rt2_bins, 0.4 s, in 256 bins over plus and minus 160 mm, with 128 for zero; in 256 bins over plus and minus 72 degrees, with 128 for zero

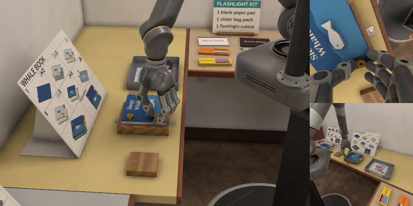R 279 379 78, 0 0 -100, -93 -37 0, 18, tips 0 -22 175, 30 19 177, 0 19 178, -30 19 178. Base. Camera -636 1039 804, 69 -50 -52, -59 -81 -1

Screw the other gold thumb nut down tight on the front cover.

0 127 129 128 128 128 40 251 128 129 128 128 127 128 128 128 128 128 127 127 128 128 128
